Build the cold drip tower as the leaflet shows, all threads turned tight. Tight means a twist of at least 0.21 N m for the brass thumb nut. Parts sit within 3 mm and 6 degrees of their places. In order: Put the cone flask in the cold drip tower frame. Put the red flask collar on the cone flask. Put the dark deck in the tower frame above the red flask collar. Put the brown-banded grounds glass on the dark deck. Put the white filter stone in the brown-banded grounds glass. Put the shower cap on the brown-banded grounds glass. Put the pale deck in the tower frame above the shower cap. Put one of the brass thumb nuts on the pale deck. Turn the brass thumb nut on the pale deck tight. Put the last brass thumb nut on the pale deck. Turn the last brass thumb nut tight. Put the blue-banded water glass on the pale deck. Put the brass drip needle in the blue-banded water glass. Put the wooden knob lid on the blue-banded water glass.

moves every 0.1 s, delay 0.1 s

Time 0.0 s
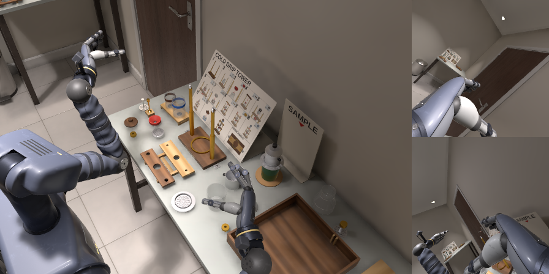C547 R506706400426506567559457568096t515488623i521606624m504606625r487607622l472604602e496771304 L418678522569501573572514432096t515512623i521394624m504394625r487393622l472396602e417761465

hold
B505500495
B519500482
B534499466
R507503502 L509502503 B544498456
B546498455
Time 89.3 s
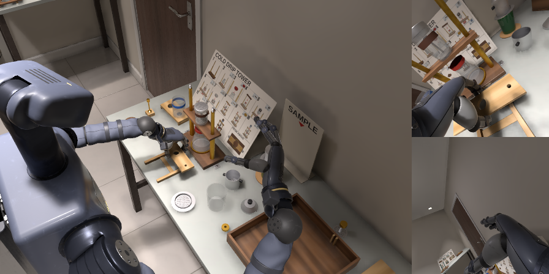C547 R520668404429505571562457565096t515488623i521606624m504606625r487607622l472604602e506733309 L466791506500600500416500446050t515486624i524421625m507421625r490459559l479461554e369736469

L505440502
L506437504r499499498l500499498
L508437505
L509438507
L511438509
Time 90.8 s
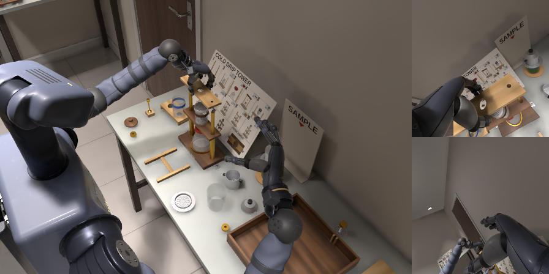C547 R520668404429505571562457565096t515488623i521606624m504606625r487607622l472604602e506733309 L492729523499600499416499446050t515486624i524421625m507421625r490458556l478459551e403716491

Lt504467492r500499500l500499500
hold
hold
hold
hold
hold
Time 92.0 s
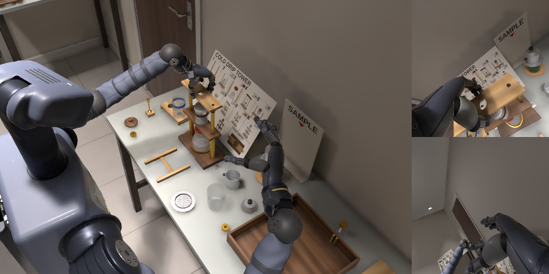C547 R520668404429505571562457565096t515488623i521606624m504606625r487607622l472604602e506733309 L492732524500600500416500446050t516486625i524421625m507421625r490457556l478458551e402717490

L499505500
L500504500
L500504500
L500505500
L500505500
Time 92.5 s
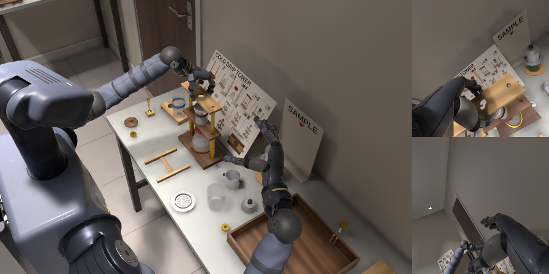C547 R520668404429505571562457565096t515488623i521606624m504606625r487607622l472604602e506733309 L492735524500600500416500446050t516486625i524421625m507421625r490457556l478458551e401718490

L500505500
L500505499
L500505499
L500504500
L500502500
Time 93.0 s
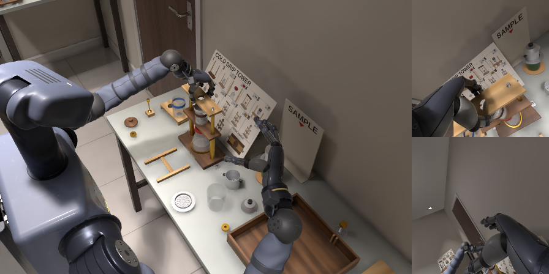C547 R520667404429505571562457565096t515488623i521606624m504606625r487607622l472604602e506733309 L492738524500600500416500446050t516486625i524421625m507421625r490457556l478458551e401719489

hold
Lt501467492m499516496
hold
L500500501
hold
hold
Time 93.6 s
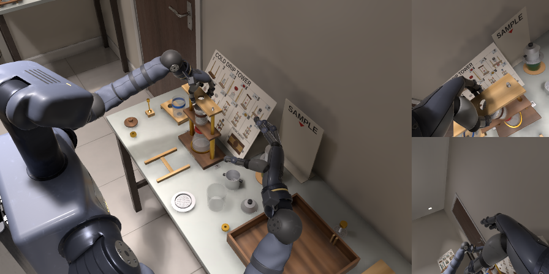C547 R520668404429505571562457565096t515488623i521606624m504606625r487607622l472604602e506733309 L492738524500600500416500446050t516486625i524421625m506421625r490457556l478458551e401719489

L500500500
Lt501470493i499515497m499515496
Lt500486498i500507499m500507499
Lt500501500i500499500m500499500
Lt500502500i500498500m500498500
Lt500502500i500497500m500497500
Lt500503500i500496500m500496500
Lt500507500i500493500m500493500r500502502l500501501
Lt500505500i500496500m500496500r500501504l501502505
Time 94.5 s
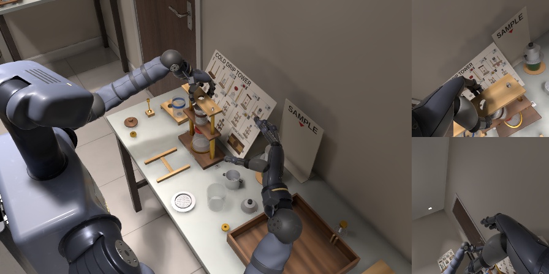C547 R520667404429505571562457565096t515488623i521606624m504606625r487607622l472604602e506733309 L492738524500600500416500446059t516490625i524416625m506417625r490457556l478458551e401719489

Ll500501503
Lt499500500r500501506l501501505
Lt499499500l501501504
L500495500r500501505
L499487499r500500502l500500502
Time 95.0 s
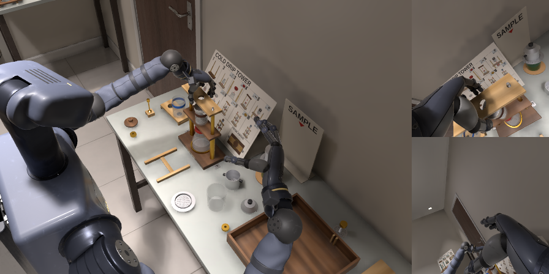C547 R520668404429505571562457565096t515488623i521606624m504606625r487607622l472604602e506733309 L492738524500600500416500446065t515494625i524413625m506413625r490460564l479461558e401719489

L495481498r500500502
L490478497500499500500l500500501
L478480495500498500500
L465487493499497500500
L455499493499496501500
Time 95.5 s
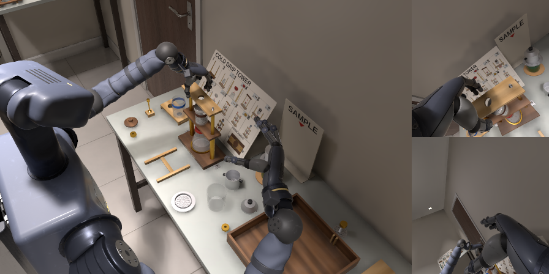C547 R521668404429505571562457565096t515488623i521606624m504606625r487607622l472604602e506733309 L485728522500600500417500445065t515493625i524413625m506413625r490460566l478461559e394716491

L451509494500495501500
L452522497500495500500
L454533500499495500500
L458541505499494500500
L461545510500493501500e462511476
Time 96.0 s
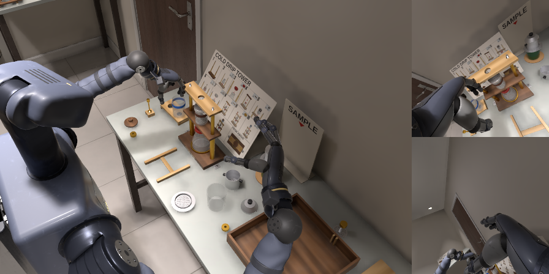C547 R520667404429505571562457566096t515488623i521606624m504606625r487607622l472604602e506733309 L460738520500600500422500437065t515493625i524413625m506413625r490460566l478461560e366718485

L463547513500493501500
L464548515500493500500
L465547517500493500500
L464546519501494501500
L464545520501494501500
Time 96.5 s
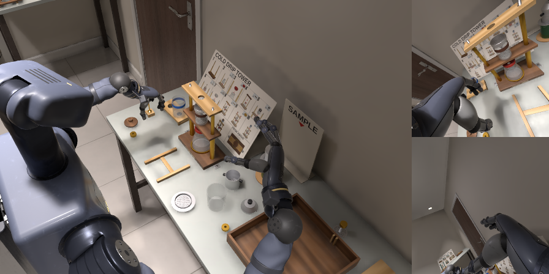C547 R520667404429505571562457565096t515488623i521606624m504606625r487607622l472604602e506733309 L440764528500600499431500428065t515493625i524413625m506413625r490460566l478461560e352724471

L464545520500494500500
L465544520500494500500
L467544520501494500500
L472541517501495500500
L478536513
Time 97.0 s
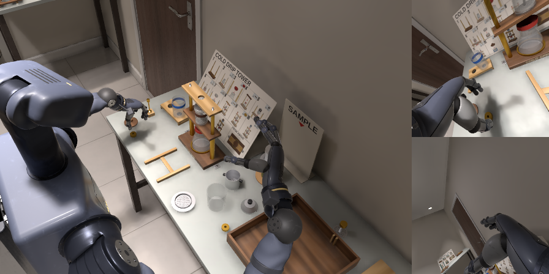C547 R520667404429505571562457565096t515488623i521606624m504606625r487607622l472604602e506733309 L421788539500600500440500420065t515493625i524413625m506413625r490460566l478461560e349728464

L487528508500498500500
L495521503
L500512500
hold
hold
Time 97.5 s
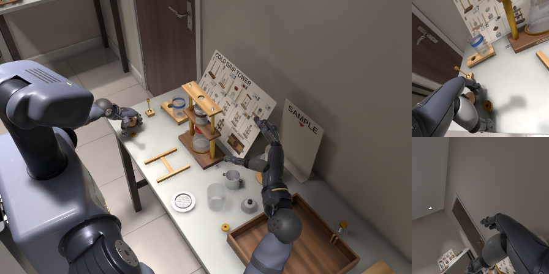C547 R520668404429505571562457565096t515488623i521606624m504606625r487607622l472604602e506733309 L416800541500600499441500419065t515493625i524413625m506413625r490460566l478461560e352730464

L499507500t500499500i499502500m500502500
L499514500t500491500i499510500m500510500
L500515500t500489500i500511500m500511500
L501512500501500501500t500490500i500505500m500505500
L501507500t500497500i500504500m500504500
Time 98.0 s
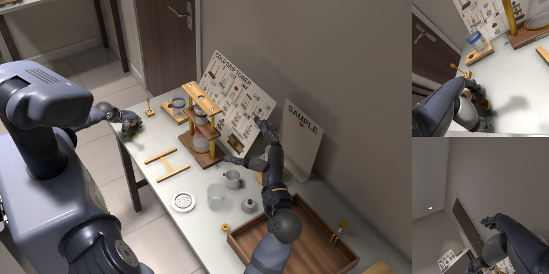C547 R520668404429505571562457565096t515488623i521606624m504606625r487607622l472604602e506733309 L416805541500600500441500419047t515485625i524423625m506423626r490460566l478461560e354732463

L500502500500500500500t500501500i500501500m500501500
Lt500495499i500505500m500505499r500500499l501500499
Lt500498500i500501500m500501500r500500501l501500500
Lt500493499i500503499m500503499r500500499l500500499
L500500500t500501500i500499500m500499500r500500501l500500501
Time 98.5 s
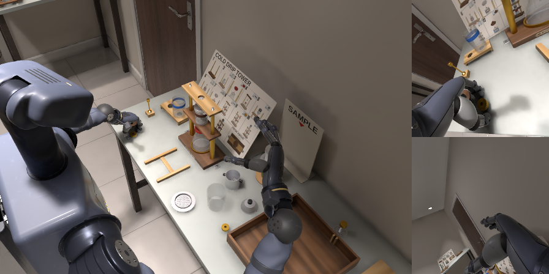C547 R520667404429505571562457565096t515488623i521606624m504606625r487607622l472604602e506733309 L416806542500600500441500419039t515480624i524426625m506426625r490460566l479461559e354732463

Lt500497500i500504500m500504500
Lt500497500
Li500504500m500504500
Lt500496500i500504500m500505500
Lt500497500i500504500m500505500
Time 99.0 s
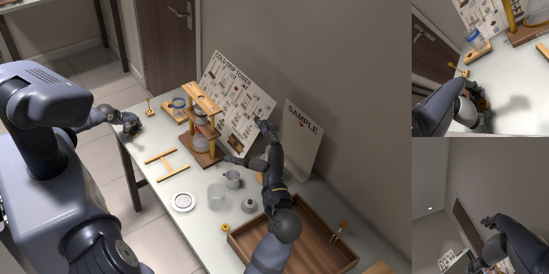C547 R520668404429505571562457565096t515488623i521606624m504606625r487607622l472604602e506733309 L416806542500600500441500419030t515476624i524431625m506431625r490460567l479461560e354732463

Lt500497500i500504500m500505500
Lt500497500i500504500m500505500
Lt500496500i500504500m500505500
Lt500501500i500505500m501500500
Lt500497499i500501499m500501499r500500499
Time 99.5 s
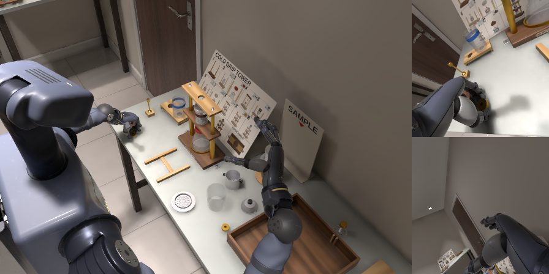C547 R520668404429505571562457565096t515488623i521606624m504606625r487607622l472604602e506733309 L416806542500600500441500419023t515474625i524436626m506436626r490460567l479461560e354732463

Lt500491498i499502499m500504498r500500498l500500498
Lt501488497i499502499m499505498r500500497l501500497
L500499500t501490498i499504499r500500497
L500494500i499505499r500500497l501500497
L501486500m500505498r500500497
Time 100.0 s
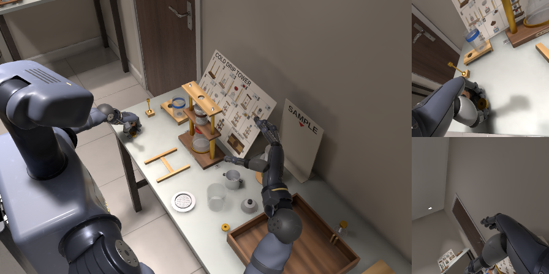C547 R520668404429505571562457565096t515488623i521606624m504606625r487607622l472604602e506733309 L416805542500600500441500419021t516472624i523436625m506436625r490460563l479461557e354732463

L505476500500498500500r500500497l500500498
L512467500500495500500t500491498r500500497l500500498
L522457499500492500500
L529450499500491500500t500490498r500499497l500499498
L532447500500489500500t500489497i500506498m500506498l500499498
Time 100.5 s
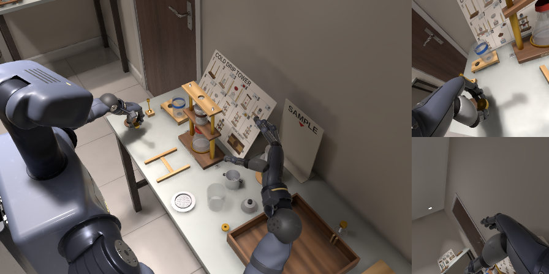C547 R520667404429505571562457565096t515488623i521606624m504606625r487607622l472604602e506733309 L425786541500600500450500413021t515472624i523436625m506437625r490460559l479460554e355732465

L534447500500488500500t501487497
L535447499500488500500t501487496i499507498m500507498r500499498l500499498
L535446499500487501500i499506498
L534446499499487501500r499499499l500499499
L534446499499487500500r499498499
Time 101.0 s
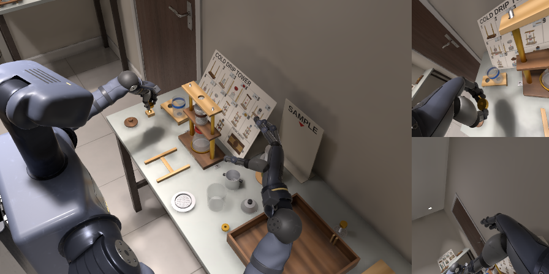C547 R520667404429505571562457565096t515488623i521606624m504606625r487607622l472604602e506733309 L444757541500600500472500404020t515472624i524436625m506437625r490459556l478459551e372731475

L534447499500487500500
L535448498500487500500
L537450498500488500500
L540454498500489500500
L543465498500490500500
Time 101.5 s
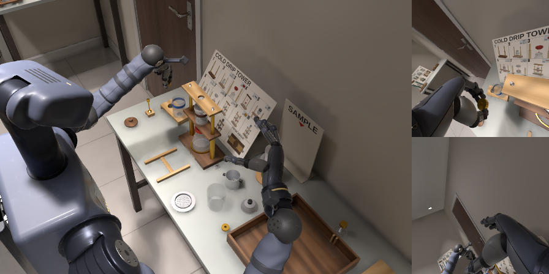C547 R520667404429505571562457565096t515488623i521606624m504606625r487607622l472604602e506733309 L463729541500600500496500400020t515472624i524436625m506437625r490457556l478458551e400723486

L544478497500492500500
L538493497500494500500
L529506498500496500500
L516514499500498500500
L505515500500499499500
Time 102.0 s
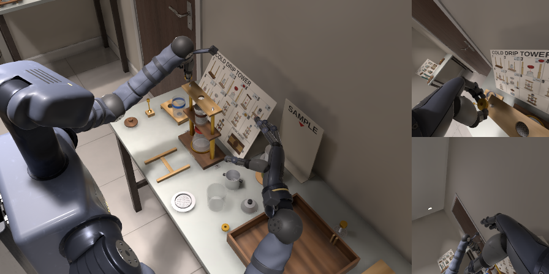C547 R520668404429505571562457565096t515488623i521606624m504606625r487607622l472604602e506733309 L481727540499600500507500400020t515472624i524436625m506437625r490457556l478458551e419718485

L499510500
hold
hold
hold
hold
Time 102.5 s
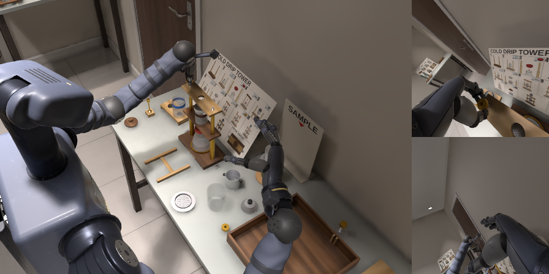C547 R520668404429505571562457565096t515488623i521606624m504606625r487607622l472604602e506733309 L481729540500600500507500400020t515472624i524436625m506437625r490457556l478458551e418719485

hold
L500500500
L500501500
L501502501
L501503501500500501500
L500504500
L500505499
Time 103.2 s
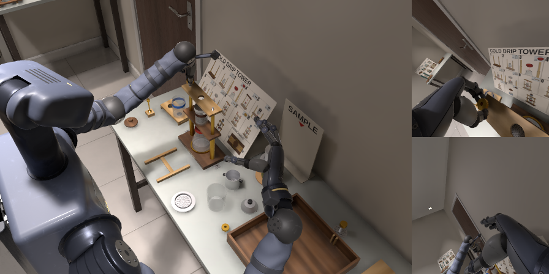C547 R520668404429505571562457565096t515488623i521606624m504606625r487607622l472604602e506733309 L481731540499600500507500400020t515472624i524436625m506437625r490457556l478458551e418719485

L500505500
L500504500
L500504500
hold
L500501500
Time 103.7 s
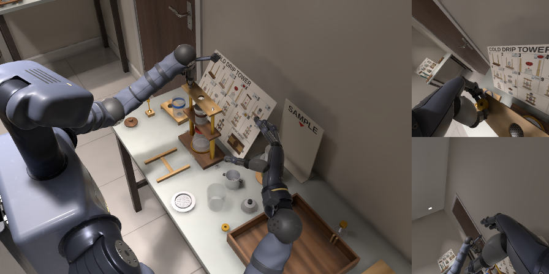C547 R520667404429505571562457565096t515488623i521606624m504606625r487607622l472604602e506733309 L481733540499600500507500400022t515473624i524437625m506437625r490457556l478458551e418720484

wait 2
Lt501493499i499503500m500503499
Lt500501500i500501500m500501500
Lt500502500i500499500m500499500
Lt500503500i500497500m500497500
Lt500503500i500496500m500496500
Lt500504500i500494500m500492500r500501502l500501501
Lt500502500m500494500r501503503l501503503
Lr500502506l501502505
Li500498500r500501504
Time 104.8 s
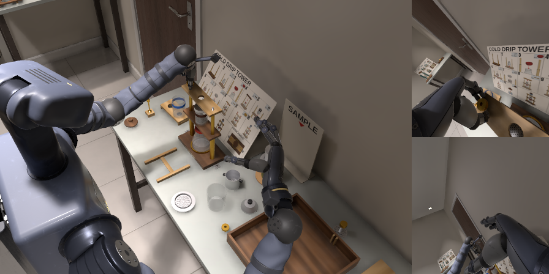C547 R520668404429505571562457565096t515488623i521606624m504606625r487607622l472604602e506733309 L481733540499600500507500400033t515477624i524430625m506429625r490459558l478461553e418720484

Ll500500502
Lr500500502l500500502
Lr500500502
Lr500500502
Lr500500502l501500502
Lr500500502
L497500503r500500502
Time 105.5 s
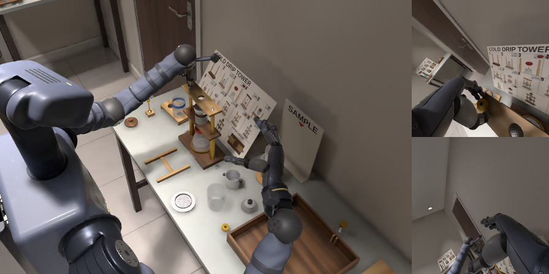C547 R520668404429505571562457565096t515488623i521606624m504606625r487607622l472604602e506733309 L481733540499600500507500400034t515477624i524429625m506428625r490459564l479461558e418720484

L491501509l500500501
L489502514
L491501517501499499500e492495507
L496500519e497493507
L503501519500500500500t501491500
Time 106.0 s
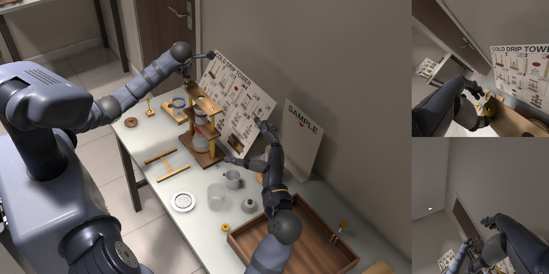C547 R520667403429505571562457565096t515488623i521606624m504606625r487607622l472604602e506733309 L477733546500600500507500400042t511486625i524428625m506428625r490459566l479461559e415719486

L511501516t504489500
L517501508t507489500
L519501498t509493500
L517501489t509499500
L511500484t507504500
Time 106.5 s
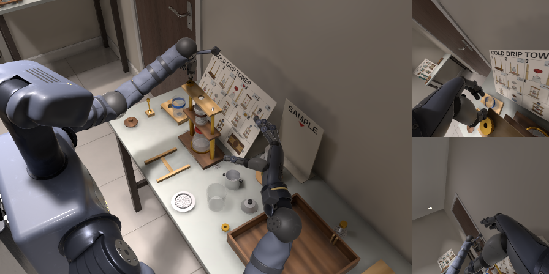C547 R520668404429506571562457566096t515488623i521606624m504606625r487607622l472604602e506733309 L484734550500600500507500400025t516469623i524428625m506428625r490459566l479461559e421715486

L503500481t504507501
L495500484t499506501
L489501489t497505501
L486500495t495503500
L484500502t494502500
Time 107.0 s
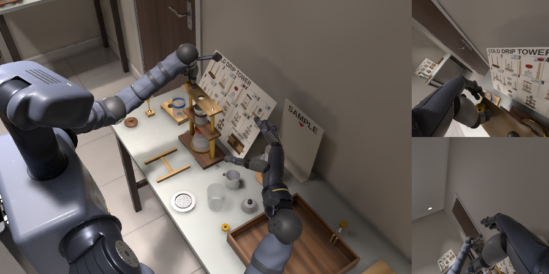C547 R520668404429505571562457565096t515488623i521606624m504606625r487607622l472604602e506733309 L482734542500600500507500400036t520479625i524428625m506428625r490459566l479461559e418720485

L486500509t494500500
L490500515t494497499
L496500518t496493499
L503500519t498490499
L511500515t502490499
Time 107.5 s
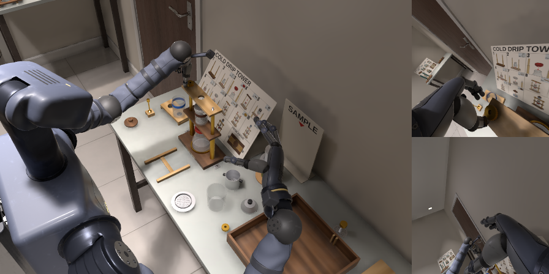C547 R520667404429505571562457565096t515488623i521606624m504606625r487607622l472604602e506733309 L477734549499600500507500400039t508483624i524428625m506428625r490459566l479461559e416718486

L517500507t506491499
L518500498t507494500
L516500490t508499500
L512500485t508504501
R500500498 L506501481t506509502
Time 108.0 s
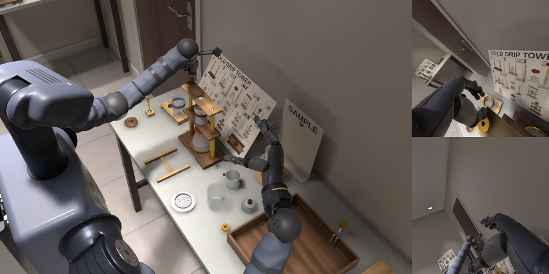C547 R520668404429506571562457566096t515488623i521606624m504606625r487607622l472604602e506733309 L484733548500600500507500400024t516467622i524428625m506428625r490459566l479461559e422716486

R500500499 L496501482t502511503
L489501486t499512502
L485500495t498508501
L484500502t497505500
L487500509t496501500
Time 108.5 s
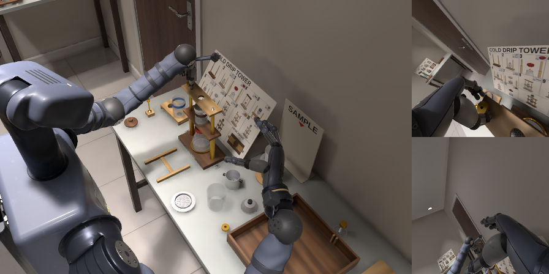C547 R520668404429505571562457565096t515488623i521606624m504606625r487607622l472604602e506733309 L480734542500600500507500400039t518483625i524428625m506428625r490459566l479461559e416720485

L492500514t496498500
R500500500 L498500517t497495500
L505500517t499491499
L511500514t503488499
L516500508t507487499
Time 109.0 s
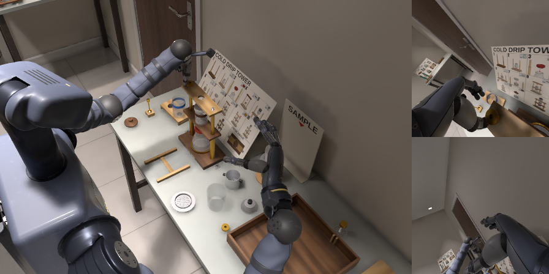C547 R520667404429506571562457565096t515488623i521606624m504606625r487607622l472604602e506733309 L478734550499600500507500400039t507483624i524428625m506428625r490459566l479461559e417717486

L519500500t510490500
L518501490t510496500
L514501483t508502501e504502496
L506501480t506506501
L495500483t501508502
